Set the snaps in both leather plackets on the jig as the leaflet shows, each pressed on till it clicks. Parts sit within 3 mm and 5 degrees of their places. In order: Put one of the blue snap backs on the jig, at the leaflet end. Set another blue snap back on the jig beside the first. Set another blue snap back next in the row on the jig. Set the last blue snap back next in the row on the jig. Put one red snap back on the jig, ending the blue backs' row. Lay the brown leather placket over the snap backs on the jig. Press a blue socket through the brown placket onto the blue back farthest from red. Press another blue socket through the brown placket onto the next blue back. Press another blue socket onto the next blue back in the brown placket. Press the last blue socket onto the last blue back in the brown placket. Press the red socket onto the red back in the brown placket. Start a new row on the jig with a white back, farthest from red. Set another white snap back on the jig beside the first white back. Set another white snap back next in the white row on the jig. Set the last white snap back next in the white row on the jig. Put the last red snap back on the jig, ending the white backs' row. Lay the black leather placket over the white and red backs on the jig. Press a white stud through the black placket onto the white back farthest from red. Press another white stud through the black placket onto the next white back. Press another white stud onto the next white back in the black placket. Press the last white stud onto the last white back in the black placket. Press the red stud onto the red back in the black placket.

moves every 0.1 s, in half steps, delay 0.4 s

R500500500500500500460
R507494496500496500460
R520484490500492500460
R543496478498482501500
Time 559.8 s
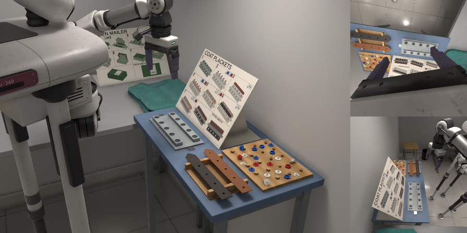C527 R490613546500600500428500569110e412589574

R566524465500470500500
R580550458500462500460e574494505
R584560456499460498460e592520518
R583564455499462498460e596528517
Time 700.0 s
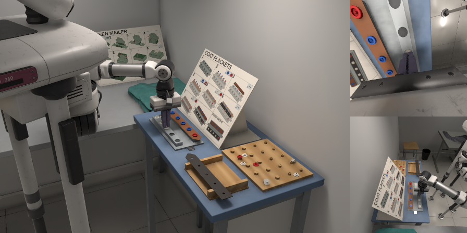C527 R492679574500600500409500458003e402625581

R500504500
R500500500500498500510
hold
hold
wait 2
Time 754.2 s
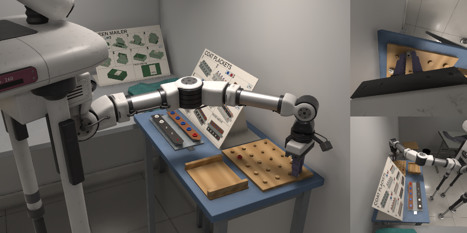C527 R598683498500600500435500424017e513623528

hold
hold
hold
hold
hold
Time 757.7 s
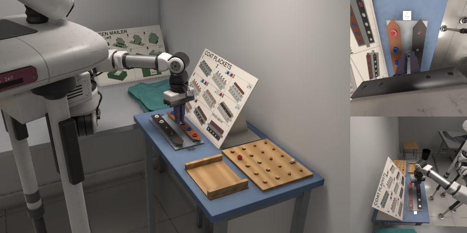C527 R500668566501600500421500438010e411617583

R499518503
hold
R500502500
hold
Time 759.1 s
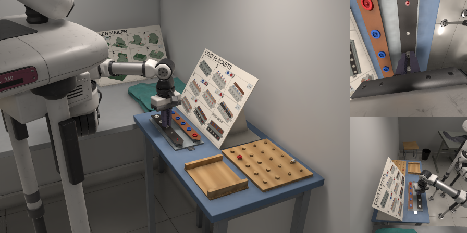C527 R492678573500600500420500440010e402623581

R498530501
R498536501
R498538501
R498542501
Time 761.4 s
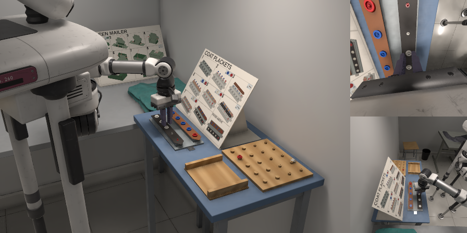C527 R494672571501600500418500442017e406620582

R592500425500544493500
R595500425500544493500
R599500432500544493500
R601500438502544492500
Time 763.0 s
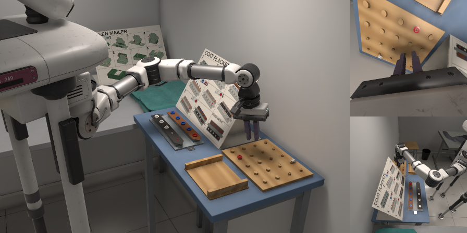C527 R574668527516599495417516554017e485620566

R566544484506524494500
R530550495
R507538503501502497500
R502518503
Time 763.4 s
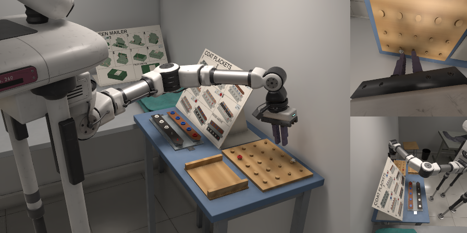C527 R596670520520598494438517576017e501622550

R499506503
hold
hold
hold
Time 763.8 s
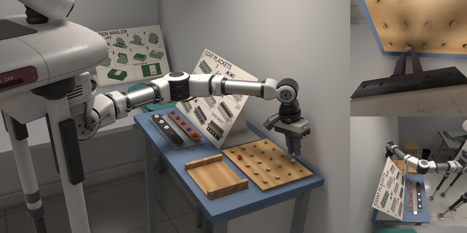C527 R602678519521598494444517581017e503625547

hold
R502510499
R504516500
R504518500
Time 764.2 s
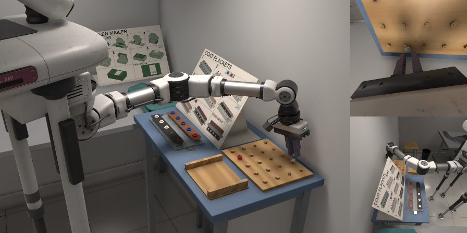C527 R602678519521598494444517581017e503625547

R503512501
R502508499
hold
hold
hold
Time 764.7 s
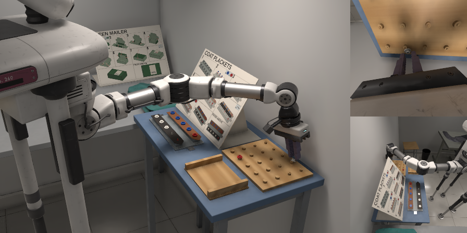C527 R603681519521598494444517581017e503627547

R500500500500500500483
hold
hold
hold
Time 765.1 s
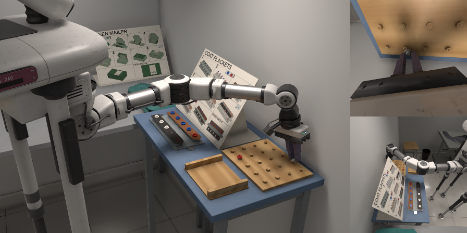C527 R603682519521598494444517581017e503627547

hold
hold
hold
hold
R500488500
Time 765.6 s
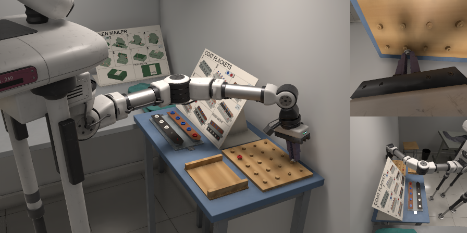C527 R603682519521598494444517581010e503627547

R498472501
R492446503500498500500
R478430507501494502500
R449434516505486504500
R421454524510478508500e454468551
R400478533513472509500e443480563
R394494534513470509500e435480562
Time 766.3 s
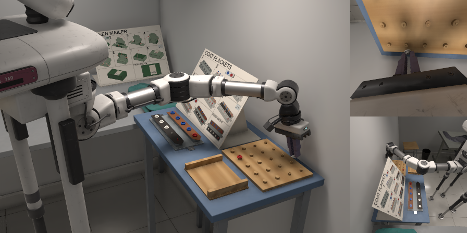C527 R602675519521597494444517581010e502622548

R390502536514470508500e433478559
R390504536514470508500
R392502535515470505500
R392504535515470505500
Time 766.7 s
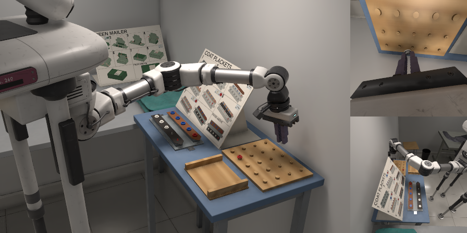C527 R589666523519598502433511574010e495618556

R390504536514470503500
R390504536514470503500
R392502538515470502500
R393502540517470501500e433484529
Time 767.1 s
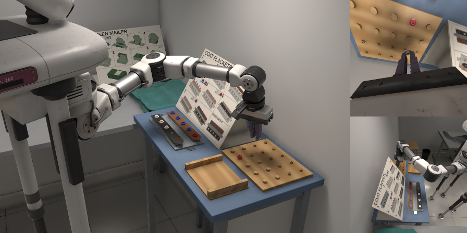C527 R565666531514598517418502557010e478612569

R396504545516470499500e429484526
R398504548516470499500e425484524
R398502553518472498500e422480519
R398502553518472498500
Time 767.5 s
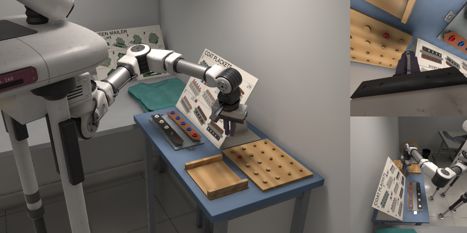C527 R544666538509595530408496539010e464608576

R401502553518472495500
R402502555518472495500
R404508554519474493500
R409516551517476494500
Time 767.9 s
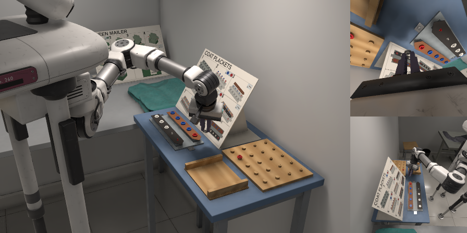C527 R524666548504591542402495520010e449604580

R436530534511484495500e448508504
R466538517506490498500e481520507
R490532504
R499516503
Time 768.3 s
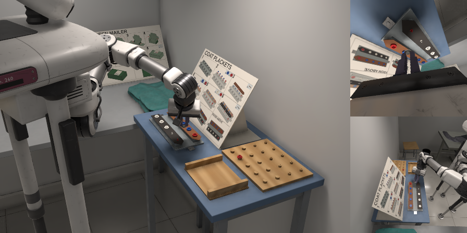C527 R507667558500586552400498503010e436601581

R501504502
R500502500
hold
hold
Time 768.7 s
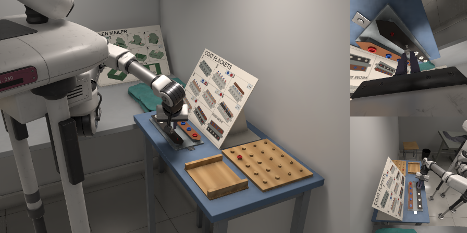C527 R498673562497582557400500495010e430604582

hold
R500506500
R499510498
R499512498
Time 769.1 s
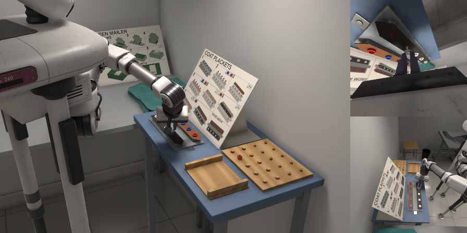C527 R498674562497582557400500495010e430604582

R499510498
R500510500
R502510499
R500514500
R500518500
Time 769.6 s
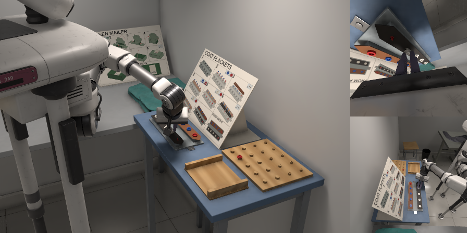C527 R498676562497582557400500495010e430605582

R498526501
R498532501
R498536501
R498536501
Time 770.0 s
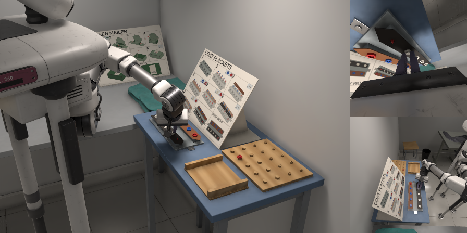C527 R498677562497582557400500495010e431605583

hold
hold
R500518500
R500504500492500503510
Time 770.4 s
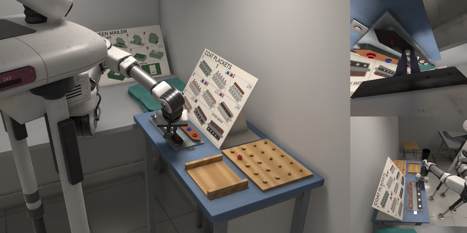C527 R498677562498581559400501495010e432605583

R500500500494500502507
hold
hold
hold
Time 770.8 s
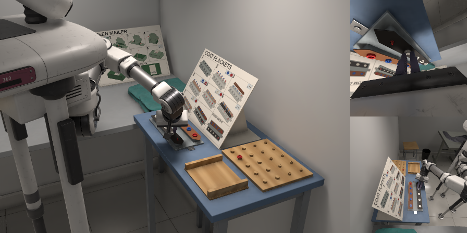C527 R498677562497581558400500495010e431605582

hold
R500488500
R503474498499500498500
R520458487493498497500
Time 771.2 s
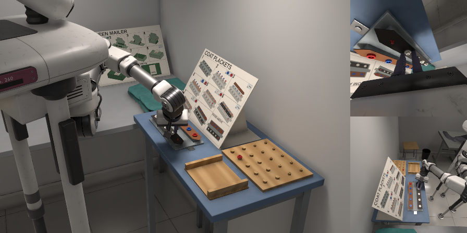C527 R498677562497582557400500495017e431605582

R539454473488494496500
R565466456481490493500e558510498
R582482446477486491500
R592494439475484490500
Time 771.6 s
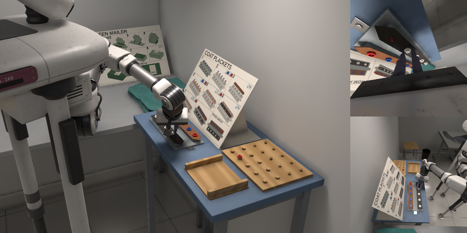C527 R498674562498583556400500495017e430603582

R593498438473484491500e584494482
R592500437474484493500e581492479
R592498437474484493500e579504478
R592500437472482494500
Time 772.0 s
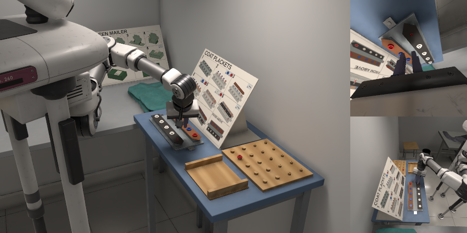C527 R512668553498590544401504487017e444606581

R592500439472482494500
R592500439472484494500
R592504439474484493500
R588518441475484494500
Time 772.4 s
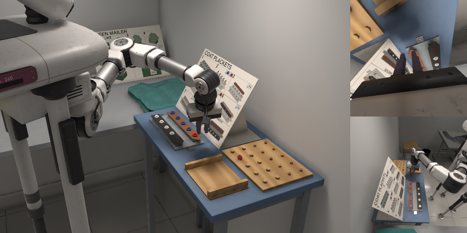C527 R530668540498596527403505475017e460606577

R578534448476486496500
R550546466485490498500
R520548487
R503534498
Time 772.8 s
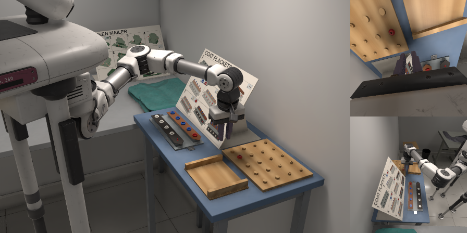C527 R548668528499600509407503463017e475612571

R498518501
hold
R498502501
R500502500
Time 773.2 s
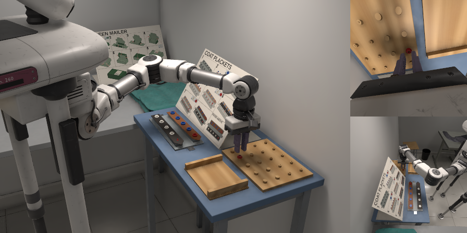C527 R557677522500600500410500457017e480619569

hold
hold
hold
R500502500
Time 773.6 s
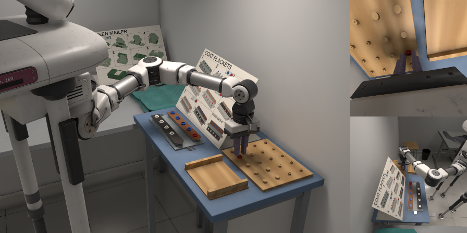C527 R557678522500600500410500457017e480619569

R500506500
R500508500
R500508500
R500508500
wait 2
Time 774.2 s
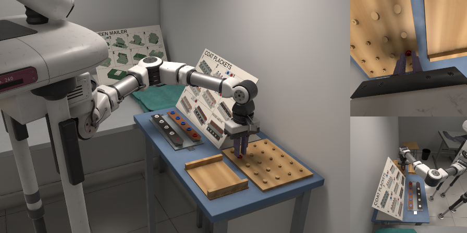C527 R557679522500600500410500457017e480619569

hold
R500500500500500500483
hold
hold
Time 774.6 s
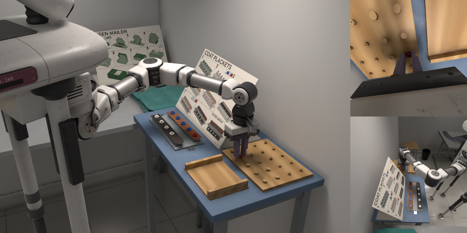C527 R557680522500600500410500457017e480620570

hold
hold
hold
hold
hold
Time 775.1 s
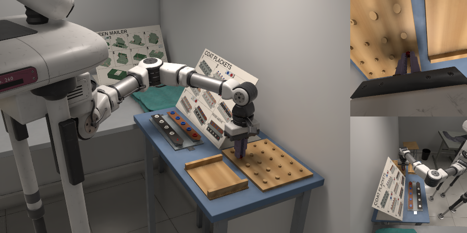C527 R557680522500600500410500457010e480620570

R500490500
R497476502
R485458507
R469450515500498500500
R443458529500496500500
R419474540498494501500
R405490548498492501500
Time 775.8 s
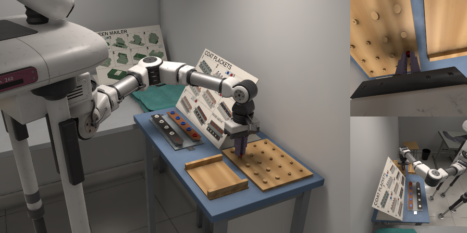C527 R556676523500600500410500457010e479618570

R401498549499492503500e401504542
R401502549501494502500e401508534
R402502548501494502500
R401500549501494502500
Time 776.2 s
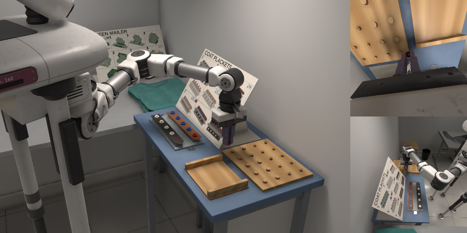C527 R542670530501600500411500454010e464614577

R401502549499492503500
R404506550498492501500
R410510545498494501500
R435520532500496500500
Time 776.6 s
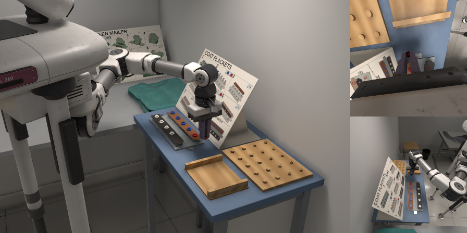C527 R522670540500600500413501450010e443615584

R464526518
R488524508
R497514502
R500506500
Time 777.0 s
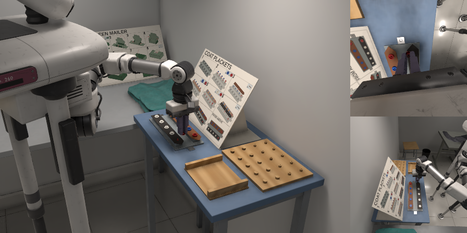C527 R505672548501600499416500446010e422618585

hold
hold
hold
hold
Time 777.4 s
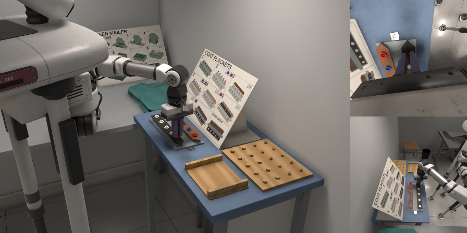C527 R503675549500600500416500446010e420619585

R500506500
R500510500
R500512500
R500510500
R500510500
R500510500
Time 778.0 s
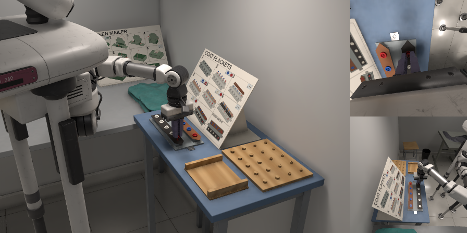C527 R503676549500600500416500446010e420620585

R500514500
R498520501
R498528501
R498534501
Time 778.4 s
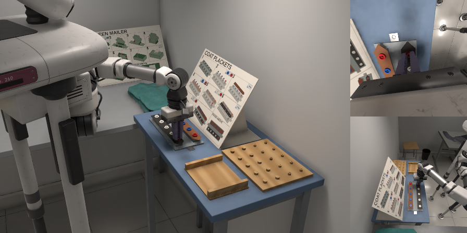C527 R503678549500600500416500446010e420621585

R498536501
R498536501
R498538501
hold
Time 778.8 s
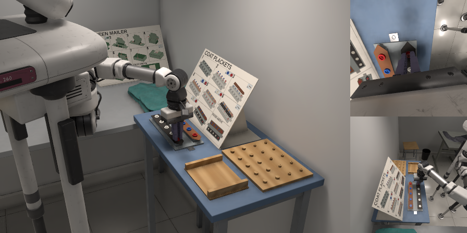C527 R503679549501600500416501446010e419621585

hold
R498518501
R500502500499500503510
R500498500499500503507
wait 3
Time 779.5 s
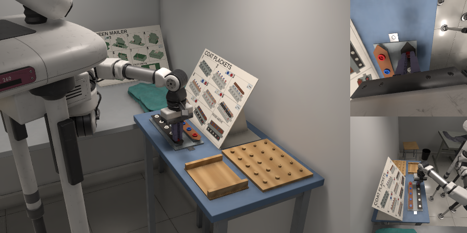C527 R503679549501600500416501446010e419621585

hold
hold
hold
R500490500
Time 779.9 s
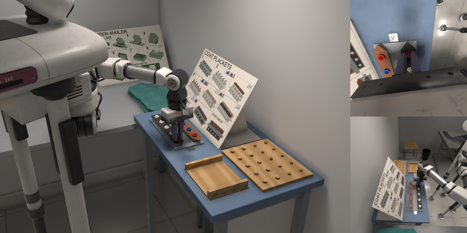C527 R503679549500600500416500446017e420621585

R500476500500500500540
R498454501500500500540
R492440503500500500540
R475428509500500500540
R451424517500500500540e449476487
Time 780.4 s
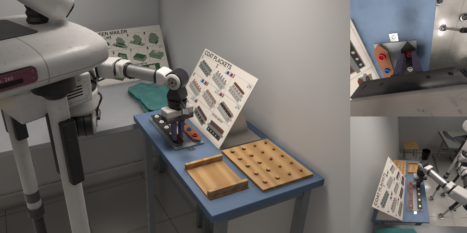C527 R503676549500600500416500446017e420619585

R431430525500500500540
R419442530500500500540
R414452533e396462459
R415456530e399460453
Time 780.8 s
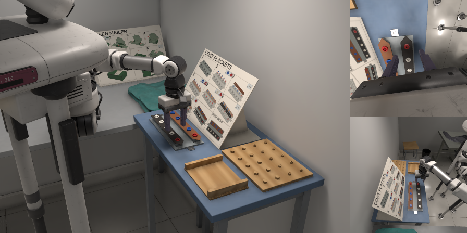C527 R498663551500600500416500446070e414614583

R431464525e422474459
R451476517e447484469
R476488511e471482481
R490496504
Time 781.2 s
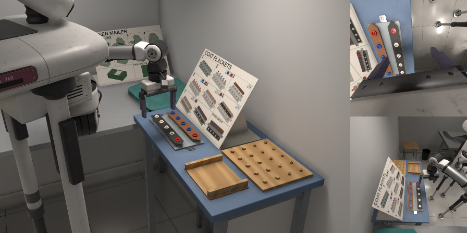C527 R482652557501600500416501446110e394608576

hold
hold
hold
hold
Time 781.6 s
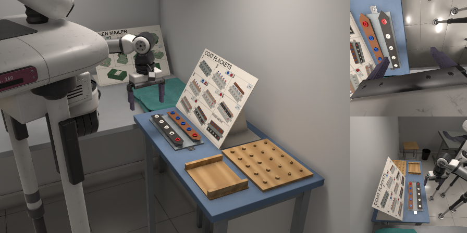C527 R475648560501600500416500446110e387606572

hold
hold
hold
hold
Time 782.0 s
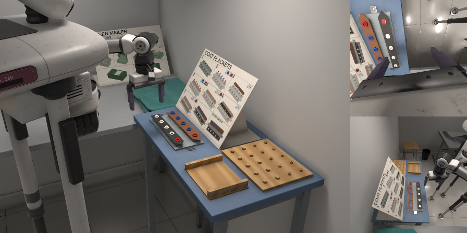C527 R475649560500600500416500446110e387606572

hold
hold
hold
hold
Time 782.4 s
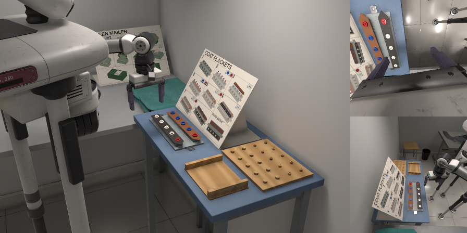C527 R475649560500600500416500446110e387606572

done
